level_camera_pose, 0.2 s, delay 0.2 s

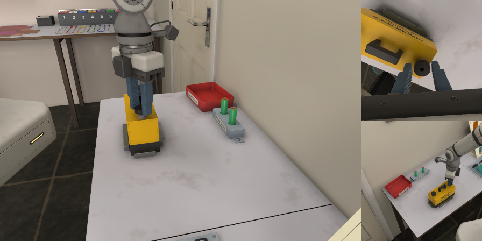R -89 244 506, -1 100 0, 71 1 -71, 33. Base. Camera 1182, 0 49 87, 100 1 0
R478561376499600500571501429033 B500500500

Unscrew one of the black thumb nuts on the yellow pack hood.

R478561376499600500485500401033
